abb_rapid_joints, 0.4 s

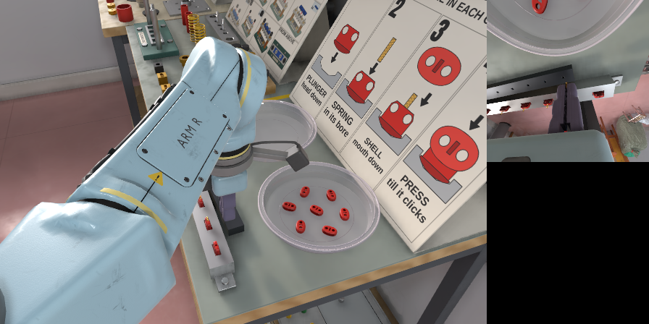R joints 44 84 88 101 129 -106 90, 582 -8 43, -1 -1 -100, 1 -100 1, 1. Torso joints 497. Base. Camera 499 -358 445, 22 72 -66, 95 -31 -2
MoveAbsJ [44.5,83.7,87.7,101.5,129.5,-105.9,89.6], vmax, fine, tool0;
g_MoveTo 1.3;
Set_torso [496.8];
Set_base [0.0,0.0,0.0];

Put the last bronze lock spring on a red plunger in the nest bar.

MoveAbsJ [47.2,78.3,85.3,102.9,137.9,-110.9,89.9], vmax, fine, tool0;
g_MoveTo 0.0;
Set_base [0.0,-0.2,0.0];
